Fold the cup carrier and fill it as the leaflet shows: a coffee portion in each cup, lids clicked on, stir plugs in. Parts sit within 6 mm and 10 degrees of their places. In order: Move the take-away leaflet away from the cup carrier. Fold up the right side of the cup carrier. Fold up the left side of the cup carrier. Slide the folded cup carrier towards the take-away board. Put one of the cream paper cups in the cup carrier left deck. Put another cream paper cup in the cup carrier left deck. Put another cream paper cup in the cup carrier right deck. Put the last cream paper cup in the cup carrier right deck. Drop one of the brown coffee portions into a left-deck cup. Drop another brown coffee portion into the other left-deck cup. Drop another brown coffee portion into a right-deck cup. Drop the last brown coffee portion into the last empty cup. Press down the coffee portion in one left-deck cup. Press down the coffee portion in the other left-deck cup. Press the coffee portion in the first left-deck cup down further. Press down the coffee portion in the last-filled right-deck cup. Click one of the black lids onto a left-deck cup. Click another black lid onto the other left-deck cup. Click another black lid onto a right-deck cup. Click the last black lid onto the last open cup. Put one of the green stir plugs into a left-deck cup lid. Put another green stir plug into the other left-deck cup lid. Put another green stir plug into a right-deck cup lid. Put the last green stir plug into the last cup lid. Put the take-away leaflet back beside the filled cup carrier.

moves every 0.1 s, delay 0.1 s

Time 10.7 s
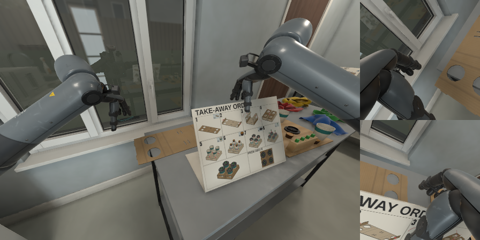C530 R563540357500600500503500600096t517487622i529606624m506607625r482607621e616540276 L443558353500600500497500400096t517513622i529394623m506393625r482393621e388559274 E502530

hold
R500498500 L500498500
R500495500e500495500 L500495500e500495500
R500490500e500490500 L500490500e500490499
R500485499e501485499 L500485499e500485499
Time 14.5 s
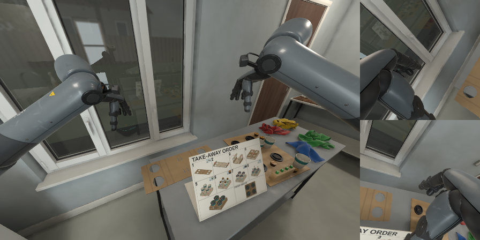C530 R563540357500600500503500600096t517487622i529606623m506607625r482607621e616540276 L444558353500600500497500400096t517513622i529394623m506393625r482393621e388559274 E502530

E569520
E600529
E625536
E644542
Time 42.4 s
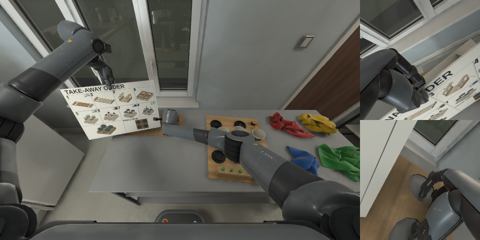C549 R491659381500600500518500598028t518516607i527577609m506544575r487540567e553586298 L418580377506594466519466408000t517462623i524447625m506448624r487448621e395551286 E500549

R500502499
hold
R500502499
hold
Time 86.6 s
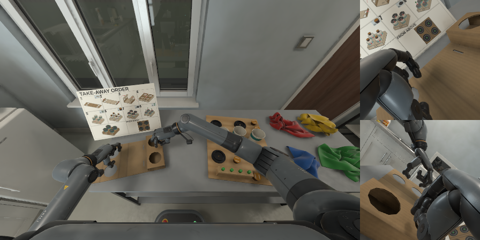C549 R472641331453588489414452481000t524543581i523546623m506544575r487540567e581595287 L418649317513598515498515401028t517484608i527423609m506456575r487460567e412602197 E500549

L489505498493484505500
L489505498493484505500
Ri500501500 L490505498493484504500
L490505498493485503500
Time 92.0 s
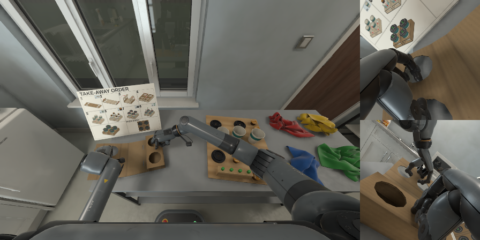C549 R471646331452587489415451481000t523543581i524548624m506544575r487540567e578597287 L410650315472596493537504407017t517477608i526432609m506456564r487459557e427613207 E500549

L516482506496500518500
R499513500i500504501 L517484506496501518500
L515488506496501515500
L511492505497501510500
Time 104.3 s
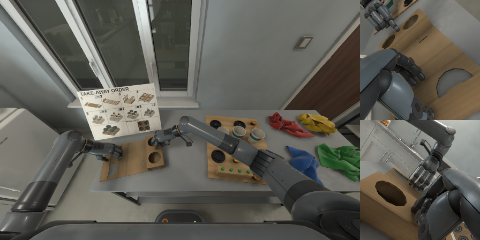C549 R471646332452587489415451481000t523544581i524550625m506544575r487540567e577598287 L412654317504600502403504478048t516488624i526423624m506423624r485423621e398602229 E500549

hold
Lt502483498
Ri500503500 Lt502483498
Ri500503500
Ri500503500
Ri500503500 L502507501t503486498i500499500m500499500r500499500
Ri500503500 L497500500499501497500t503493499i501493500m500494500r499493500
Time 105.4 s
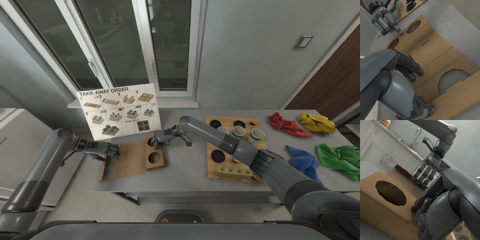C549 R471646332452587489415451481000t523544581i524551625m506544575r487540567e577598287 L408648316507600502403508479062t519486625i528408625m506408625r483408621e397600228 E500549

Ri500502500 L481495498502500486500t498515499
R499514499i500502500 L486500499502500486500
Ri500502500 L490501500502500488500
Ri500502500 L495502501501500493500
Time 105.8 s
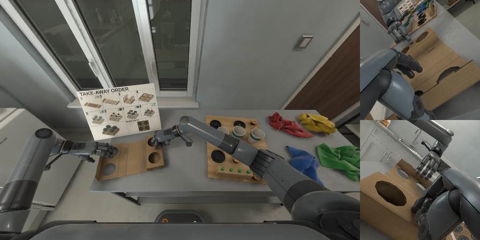C549 R471646331452587489415451481000t523544581i524550625m506544575r487540567e577598287 L401645314526596506406527480087t517505624i528402625m506401625r483401621e396600229 E500549

Ri500502500
R500514500i500502500
hold
Ri500502500 L499501502500500499500
Ri500502500 L501509502500500498500
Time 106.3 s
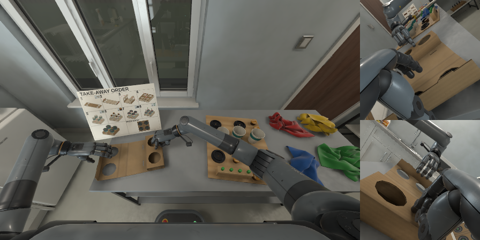C549 R471646332452587489415451481000t523544581i524550625m506544575r487540567e577598287 L401645314530595507407530480087t517505624i528402625m506401625r483401621e396600230 E500549

Ri500502500 L504519502500500496500
Ri500502500 L511519504500500496500
Ri500502500 L519511506500500499500
Ri500502500 L521506507499500504500
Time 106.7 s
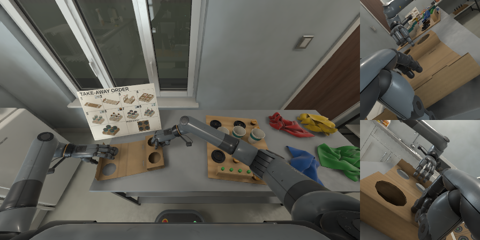C549 R471646332452587489415451481000t523544581i524550625m506544575r487540567e578598287 L405651315534594507409535480087t517505624i528402625m506401625r483401621e399603231 E500549

Ri500502500 L516505505498500508500
L511506504497500512500
L507506503497500515500t500495501
Ri500502500 L506506503496500517500t500492502
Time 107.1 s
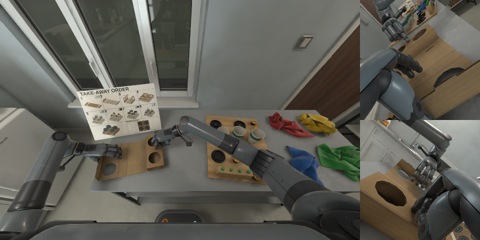C549 R471646332452587489415451481000t523544581i524550625m506544575r487540567e578598287 L410652316523597504405523479094t517512622i528402625m506401625r483401621e400603230 E500549

Ri500502500 L506507503496500518500t500490502
Ri500502500 L506503504497500517500t500489502
Ri500502500 L506498504497500517500t500487503
L507497504496500518500t500486503
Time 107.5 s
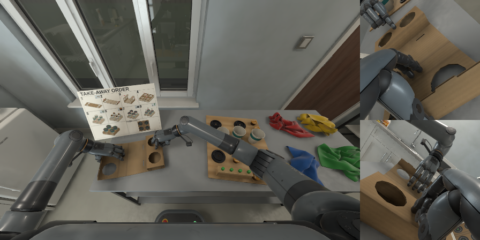C549 R471646332452587489415451481000t523544581i524549624m506544575r487540567e578598287 L411654317497600499402497479094t517512622i528402625m506401624r483401621e398601229 E500549

L509497504495500518500t500486503
L511498505495500518500t501485503
Ri500503500 L512498505495500519500t501484503m500500501
Ri500503500 L514497505496500516500t500483504
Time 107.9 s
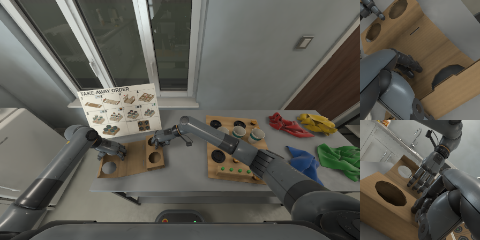C549 R471646332452587489415451481000t523544581i524549624m506544575r487540567e578598287 L414650317467594493408466480093t517511622i528402625m506402624r483401621e394598234 E500549

Ri500503500 L516496506497500510500t500482504m500498501
Ri500503500 L521492507499500502500t500480504
L527487508501500494500t500480504
Ri500502500 L531486508502500488500t500480503m500500499
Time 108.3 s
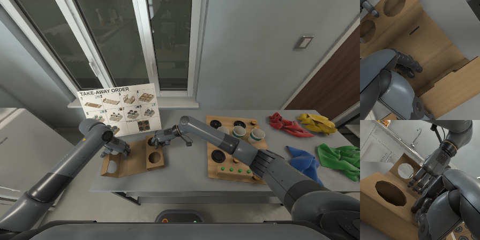C549 R471646332452587489415451481000t523544581i524550625m506544575r487540567e577598287 L420645319457590491412456480092t517509623i528402625m506401625r483401621e395599238 E500549

Ri500502500 L531488508502500484500t500480503
Ri500502500 L527491508503500482500e513512498
L522494507503500481500t501495500
Ri500501500 L518497506504500481500t501500500
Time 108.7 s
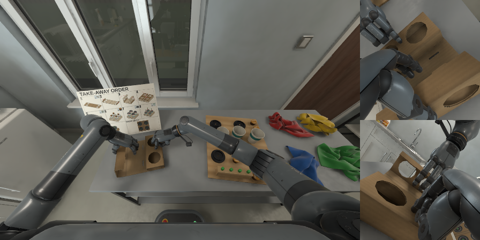C549 R471646332452587489415451481000t523544581i524551625m506544575r487540567e577598287 L433640321475597495405475479075t517492626i528402625m506401624r483401621e398602238 E500549

R499514499 L515499505504500482500t500503499
Ri500501500 L513502505503500482500t500505499
L511504505503500481500t500505499
R500514500 L508504504503500484500t501504499
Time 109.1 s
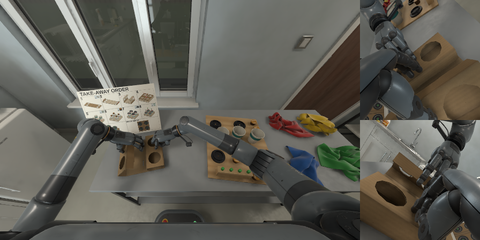C549 R471646332452587489415451481000t523544581i524550625m506544575r487540567e577598287 L442639323506600501402506479082t517499624i528402625m506401624r483401621e404607235 E500549

L505504503502500488500t500503500
L503504502501500493500
L501503502
Ri500501500 Lt501499500
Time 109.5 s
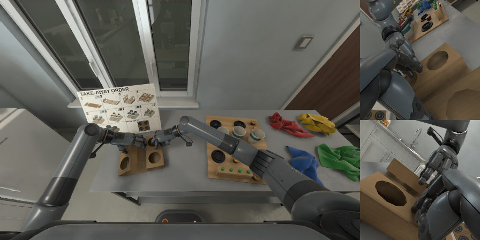C549 R471646332452587489415451481000t523544581i524550625m506544575r487540567e577598287 L445640324520598504404521479088t516506623i528402625m506401624r483401621e406608233 E500549

hold
Lt501497500i500502500m500502500
L495494501t500492500i499507500m500507500r501506500
L489482500t500487500i499512500m500513500r501511500
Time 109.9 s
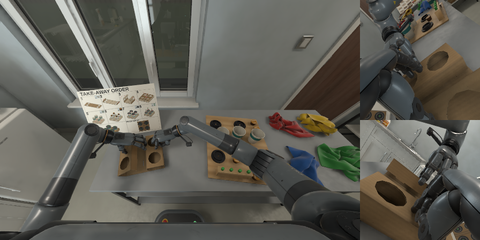C549 R471646332452587489415451481000t523544581i524550625m506544575r487540567e577598287 L445639324520598504404521479087t517506623i528403625m506402624r483401621e406608233 E500549

L483475499t500486500i499512500m500513500r501511500
L476472497499499501500t500499500i499512500m500512500r501511500
L467475495499499502500i499512500m500512500r501511500
L459482494499500502500i499511500m500512500r501512500e489491497
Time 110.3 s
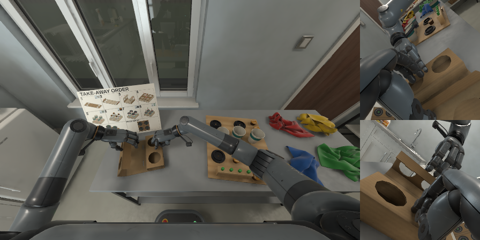C549 R471646332452587489415451481000t523544581i524550625m506544575r487540567e577598287 L438629322519598505404520479062t517495623i527417625m506416624r484414621e403606233 E500549

L453491492t500489500i500500499m500499500r500506500e491493496
L450500492499500498500t500496500i500498500m500497500r500501500
L450506492500500497500t500494500i500503500m500503500r500504500
L450510491500500497500t500493500i500504500m500505500e486485493
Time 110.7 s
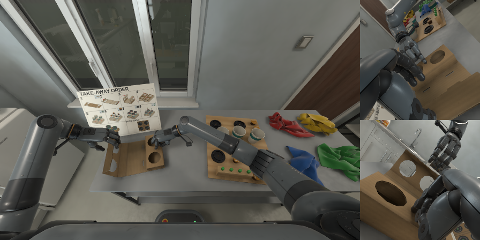C549 R471646332452587489415451481000t523544581i524550625m506544575r487540567e577598287 L416624317519598504404520479054t517493623i526423624m506422624r485423621e398601230 E500549

L459522493500500495500t500487500i500504500m500505500e487486494
L472536497501500493500t501490500i500504500
L485539499501500493500t500499500i500500501m500500501
Ri500501500 L494532501501500495500t500497500i500500501m500501500
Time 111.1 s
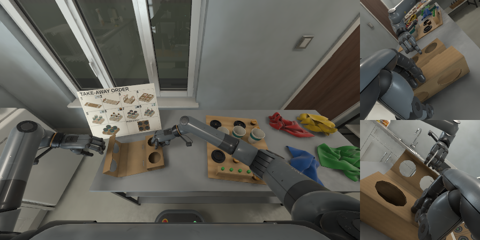C549 R471646332452587489415451481000t523544581i524550625m506544575r487540567e578598287 L402633315527596506406527479038t517482623i526428625m506427624r485428621e395598229 E500549

L499520502t500492499i500504499m500502499
Lt500499500i500500499m500501499
L499502501500500500500t500499500
Lm500499501
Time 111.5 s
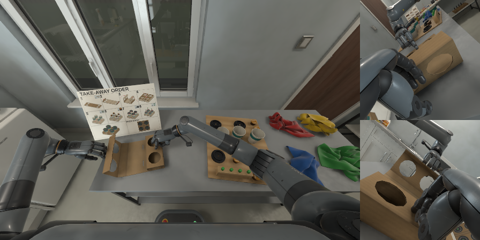C549 R471646332452587489415451481000t523544581i524550625m506544575r487540567e577598287 L401642314531595507408532479032t517478623i526431624m506429624r485428621e397600230 E500549

Lt500501500i500497500m500497500r500498500
L507504504m500498500
L517508506
L525511508
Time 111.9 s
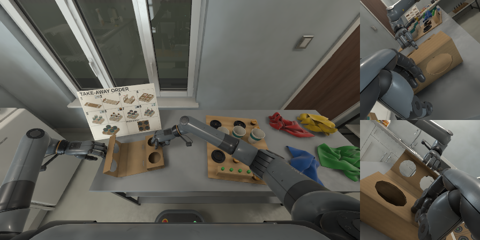C549 R471646332452587489415451481000t523544581i524550625m506544575r487540567e577598287 L402642314531595507408532479037t517480623i526426624m506427624r485426621e397601230 E500549

L528512508
L525512507500501497500
L520511506501501493500m500499501
L515509506502500489500m500498501
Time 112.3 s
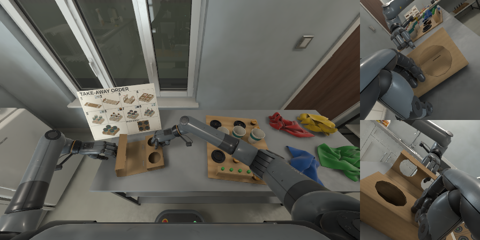C549 R471646332452587489415451481000t523544581i524550625m506544575r487540567e577598287 L414647317535594507409535480037t517480623i526426624m506427624r485426621e402605230 E500549

L512508505503500485500
L510507505504500483500i500499501
Ri500501500 L510507505504500483500i500498501
L511507504502500487500m500497501
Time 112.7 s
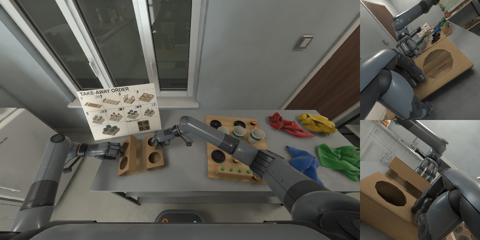C549 R471646332452587489415451481000t523544581i524550625m506544575r487540567e578598287 L420649319555583512419556483036t517480623i526428624m506427624r485426621e407609234 E500549

L511505504501500492500
L512502504500500499500
L513499505499500504500
L514496505498500508500m500498501
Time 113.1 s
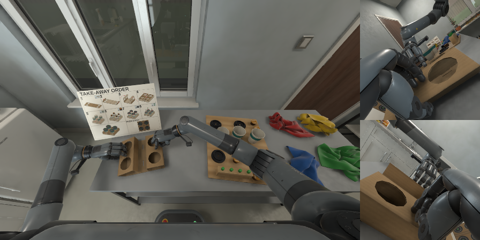C549 R471646332452587489415451481000t523544581i524550625m506544575r487540567e578598287 L426649320561578513424563484040t517482623i526426625m506425625r485426621e409610234 E500549

L515494505497500510500
Ri500502500 L514495505497500511500t500498500
Ri500502500 L511497504498500510500t501494499i500503499m500502499r500506500
Ri500502500 L507498503499500506500t501489499i500505499m500504499
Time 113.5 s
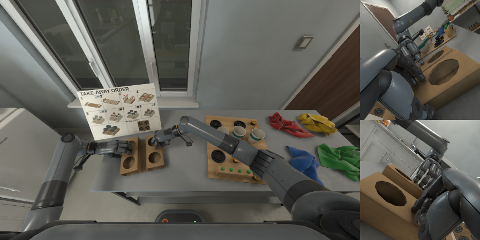C549 R471646332452587489415451481000t523544581i524550625m506544575r487540567e578598287 L431647321550586511416551482044t516485624i526426625m506424625r485426621e409610232 E500549

L503500503499500502500t501484498i499507499m500505498
Lt501483498i500506499m500505499
Lt501488498i500503499m500503499
Lt501494499i500501500m500501500r500502500
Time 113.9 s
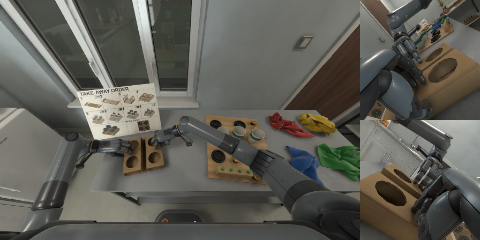C549 R471646332452587489415451481000t523544581i524550625m506544575r487540567e578598287 L432647321545589510413546481031t516478623i525433624m506429624r486432621e408609231 E500549

Lt501497500i500499501
Ri500501500 L500500502t501499500
Lt500500501i500498501m500499501
Li500498500
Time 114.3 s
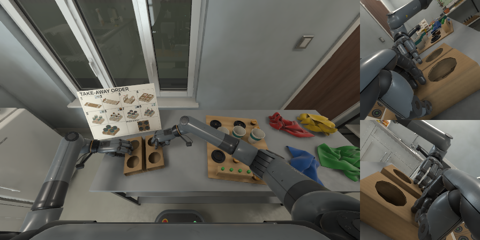C549 R471646332452587489415451481000t523544581i524550625m506544575r487540567e577598287 L432647321545589510413546481031t517478623i525432624m506429624r486433621e408609231 E500549

L498501502t501500500
L498501502t500500499
Li500499500
Lt500498500i500501500m500501500r500502500
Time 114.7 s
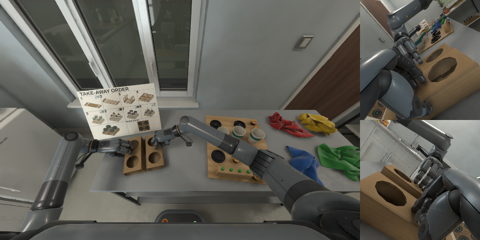C549 R471646332452587489415451481000t523544581i524550625m506544575r487540567e577598287 L432646321545589510413547481034t517480624i526430624m506429624r486433621e408609231 E500549

hold
hold
L499503502t500499500
L500504502
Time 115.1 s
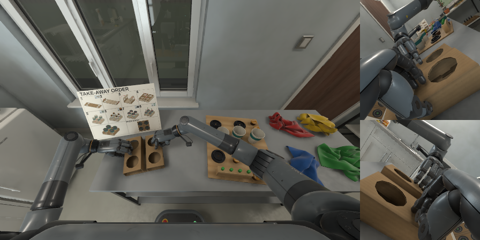C549 R471646332452587489415451481000t523544581i524550625m506544575r487540567e577598287 L432646321545589510413547481033t517479624i526431624m506429624r486435621e408609231 E500549

hold
hold
L499504502
L499505502
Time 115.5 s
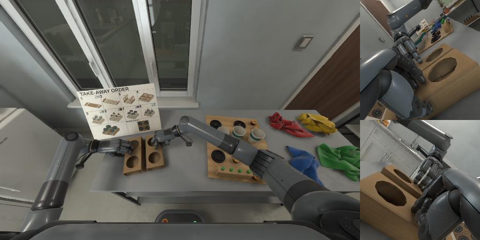C549 R471646332452587489415451481000t523544581i524550625m506544575r487540567e577598287 L432647321545589510413546481033t517479624i526431624m506429624r486435621e408609231 E500549

L500505502
L500505502
hold
hold
R499503499 L497499501i500499500r500499500
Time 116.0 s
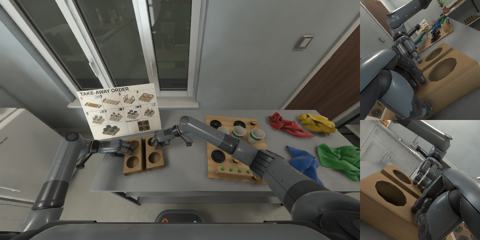C549 R471646332452587489415451481000t523544581i524550625m506544575r487540567e577598287 L432647321546588510414547481033t517480624i526431624m506429624r486435621e408610231 E500549

R499492499 L494493500t500501500i500496500m500498500r499494500
R499476500 L494484500t500503500i501493500m500495500r499490500
R500464500i500501500 L496477499t500504500i501493500m500494500r499490500
R501468499i500499500 L497478498r499493500
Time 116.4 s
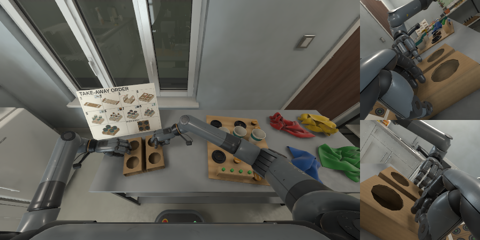C549 R471641330453588489414452481000t523544581i524549624m506544575r487540567e580596286 L431644320546588509414547481037t517480624i526427624m506427624r485430621e408609229 E500549

R501477499i500499500e506490505 L497483498
R500489500e504494504 L498492500
Ri500499500e501498501 L499498501
R500500501
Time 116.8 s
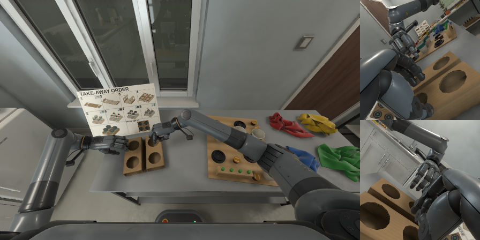C549 R471631330454588489414452481000t523544581i524548624m506544575r487540567e583592289 L429636320545589509413546481044t517483624i526423624m506423624r485423621e406607229 E500549

hold
hold
hold
L501500500
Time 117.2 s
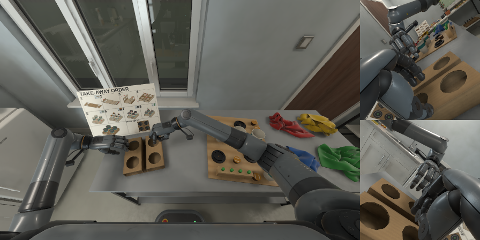C549 R471631331453588489414452481000t523544581i523547624m506544575r487540567e583592289 L429636320546589509413546481044t517483624i526423624m506423624r485423621e406607229 E500549

L502500499
hold
hold
hold
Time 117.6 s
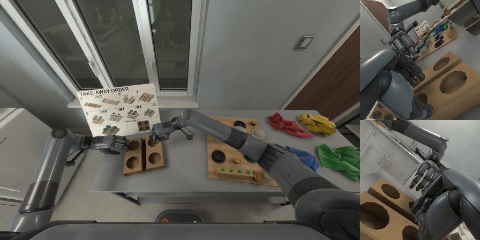C549 R471631331453588489414452481000t523544581i523547624m506544575r487540567e583592289 L430636320546589509413547481044t517483624i526423624m506423624r485423621e406607229 E500549

Ri500501500 L500500500
Rt500501509i501511503m500500506
Rt497488532i503528505m500505524
Rt495461541i504547502m500530543
Rt494445529i504543498m500552540
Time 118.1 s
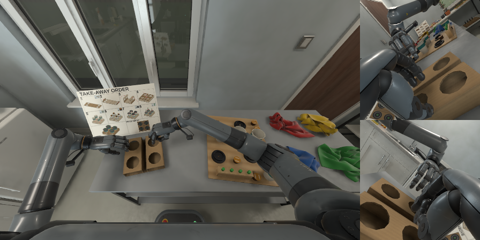C549 R471631331453588489414452481000t523543594i525560627m506544585r487540567e583592289 L430636320546589509414547481044t517483624i526423624m506423624r485423621e406607229 E500549

Rt496456510m500551522
Ri501514496m500534505
Rt500492498m500516500
hold
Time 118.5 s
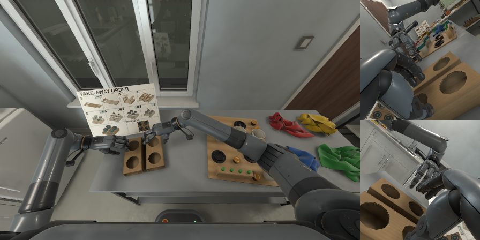C549 R471631331453588489414452481094t517490623i529601625m506600625r487540567e583592289 L430636320546589509414547481044t517483624i526423624m506423624r485423621e406607229 E500549

hold
Rt500501500i500499500m500500499 L497497505499495501500
R499499499t500506502i499493501m500494500 L495494511497490502500
R496501495501500496500t500511502i499489501m500489500 L493492515496487503500
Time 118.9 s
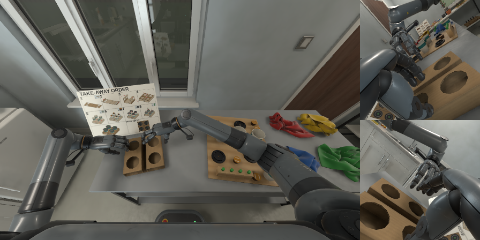C549 R471631331453588489414452481096t517487622i529604624m506606625r487540567e583592289 L429636321545589510414546478044t517483624i526423624m506423624r485423621e406607229 E500549

R492505490502500492500i499491499m500488500 L492491519496485504500
R487507484503500488500m500490500 L491490520495483505500
R484508481503500486500t500503500i500501499m500495500 L491490520495483505500
R483508480503500485500t500503500i500499500 L491491520496483504500
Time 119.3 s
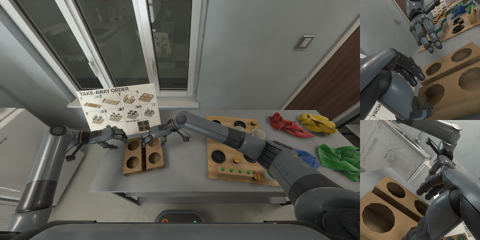C549 R468633327464593492410463480077t517498624i528591625m506593625r487540567e582590292 L425632329537592513419539456044t517483624i526423624m506423624r485423621e405607229 E500549

R483508480504500484500t500503500i500499500m500499500 L492491520496483504500
R483508480504500484500t500503500 L492490520495483505500
R485508481504500486500i500499500m500498500 L492490519495484505500
R488506485503500489500t500507500i500496500m500495499r500500498 L493492516497487503500
